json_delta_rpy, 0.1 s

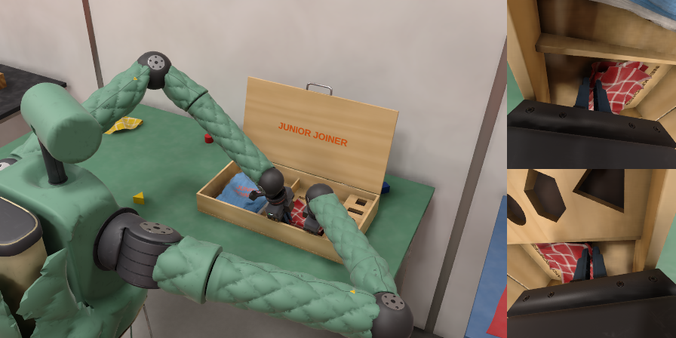R 692 -391 34, 33 17 -93, -94 -2 -34, 7. L 690 -288 33, 33 -15 -93, 94 2 33, 9. Base. Camera -537 -901 1172, 71 43 -56, 52 -85 0

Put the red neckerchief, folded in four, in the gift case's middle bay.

{"right": {"position": {"x": -0.3, "y": 0.1, "z": 1.1}, "rotation": {"roll": -0.1, "pitch": 0.6, "yaw": 0.0}, "grip": 0.19}, "left": {"position": {"x": -0.1, "y": -0.3, "z": 0.9}, "rotation": {"roll": -0.1, "pitch": 0.4, "yaw": 0.0}, "grip": 0.20}}
